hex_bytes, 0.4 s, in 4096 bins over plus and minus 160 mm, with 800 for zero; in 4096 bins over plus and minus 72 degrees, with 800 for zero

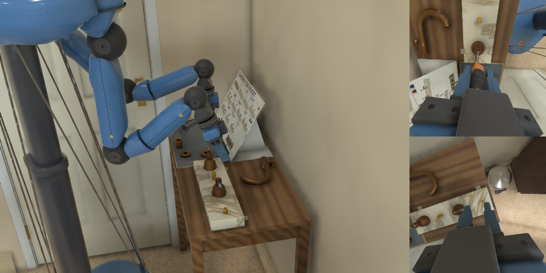R 24 739 1262, 37 93 1, 1 0 -100, 26. L -32 768 1562, 0 100 -1, -100 0 -3, 29. Base. Camera 1009, -3 47 88, 100 6 0

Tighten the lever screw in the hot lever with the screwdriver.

8283C58F2A3F78C468B967EE7D777C83B8567BFFF5800800800
